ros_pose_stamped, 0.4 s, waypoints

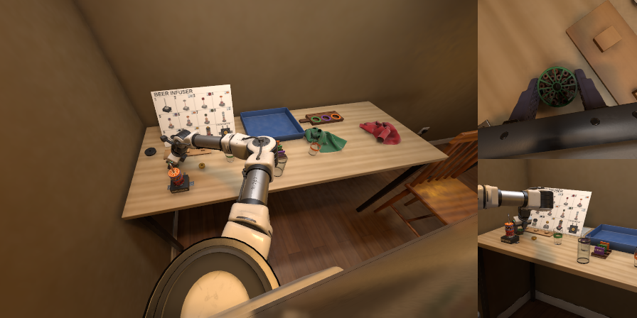R 854 146 19, 26 45 -85, 86 -50 0, 49. Camera 244 -23 660, 63 -20 -75, -30 -95 0
pose: {position: {x: 0.8541, y: 0.1463, z: 0.0190}, orientation: {x: -0.835, y: -0.480, z: -0.234, w: 0.135}}
gripper: {position: 0.0492}

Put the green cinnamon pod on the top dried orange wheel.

pose: {position: {x: 0.8308, y: 0.1374, z: 0.1345}, orientation: {x: -0.834, y: -0.480, z: -0.234, w: 0.134}}
gripper: {position: 0.0460}
